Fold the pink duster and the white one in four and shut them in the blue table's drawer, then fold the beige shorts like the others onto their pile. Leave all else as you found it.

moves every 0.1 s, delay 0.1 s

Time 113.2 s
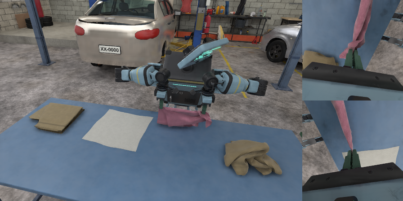C531 R520659491500600500480500402003e456621531 L582658478500600501520499598004e657619490

R496522484 L496521484e497508497
R495521483 L496521484
R494520482 L496520483
R494520481 L496520482
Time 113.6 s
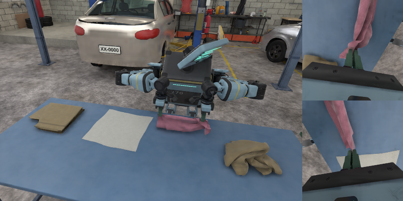C531 R519667485500600500480500402003e457624530 L581667472500600501520499598004e655622488

R494519480 L496519480
R494519480 L495519480
R494519480 L495518480
R494519480 L495517480
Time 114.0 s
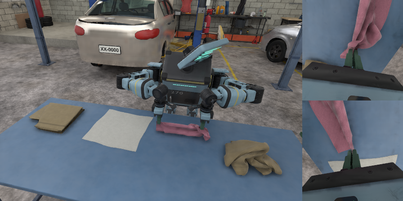C531 R517675476500600501480501402003e459629527 L579675464500600501520499598004e652627486

R494517480 L495516479
R494517480 L496516478e491505498
R494517479 L496514478
R494516480 L496512479
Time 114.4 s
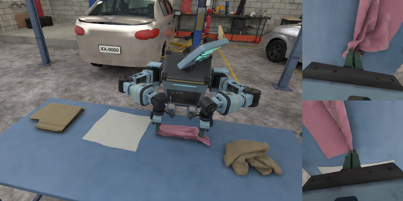C531 R515683467500600501480501402003e462633524 L578682455500600501520499598004e648631485

R495514483499500501500 L497511481
R496510486 L498508484
R497507491 L499505488
R497504494 L499503493
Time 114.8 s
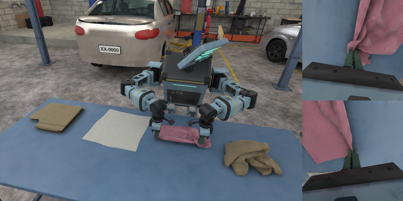C531 R514689460500600500480500402003e466636521 L576687447500600501520499598004e644633484

R498502497 L500501497
L501500498
hold
hold
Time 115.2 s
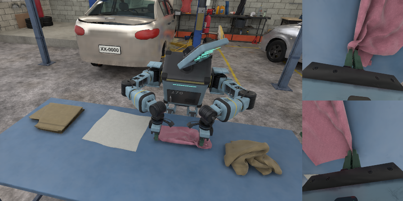C531 R513690458500600500480500402003e467637520 L576688445500600501520499598004e643634483

hold
L502499500500500500516
L503499499500500500536
L503499499
L501499500500500500540
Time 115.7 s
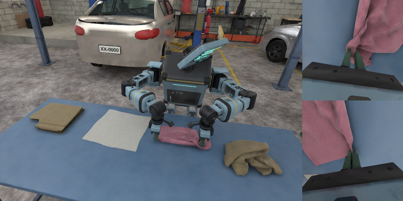C531 R513690458500600500480500402003e467637521 L577688445500600501520499598020e643634484

L501498500
L502498500
L502497500
L501494499500500500497
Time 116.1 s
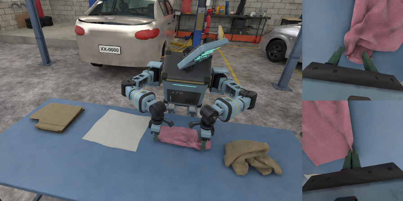C531 R513690458500600500480500402003e467637521 L577687445500600501520499598060e644634484

L502489499
L503485499500500500497
L504483499
L504482499500500500497e502488501
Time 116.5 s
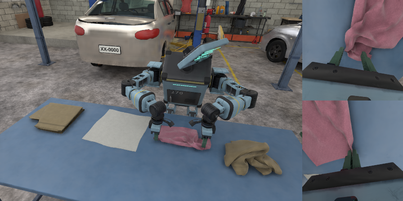C531 R513690458500600500480500402003e467637520 L579682445500600501520499598054e645631484

L503482499
L503483499
L503488499
L502492499
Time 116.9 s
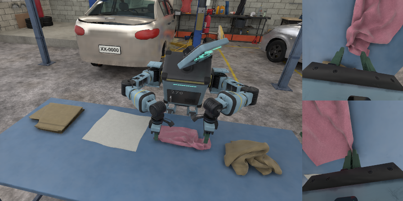C531 R513690458500600500480500402003e467637521 L580674444500600501520499598051e645627485

hold
hold
L500500500
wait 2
L499501500
L497503499
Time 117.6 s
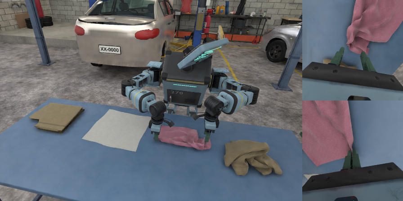C531 R513690458500600500480500402003e467637521 L580673444500600501520499598051e645627485

L494506498
L492509498
L491511498
L492513498
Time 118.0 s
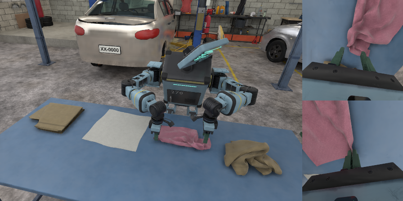C531 R513690458500600500480500402003e467637521 L578675443500600501520499598051e643628484

L495514498
L497515499
L499515500
L500515501
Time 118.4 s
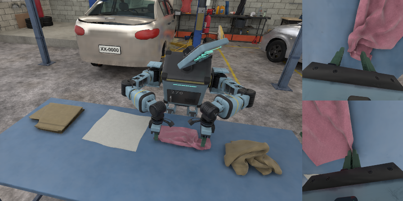C531 R513690458500600500480500402003e467637521 L576681442500600501520499598051e641631484

L500514500
L500513500e501502500
L500509500
L500504500
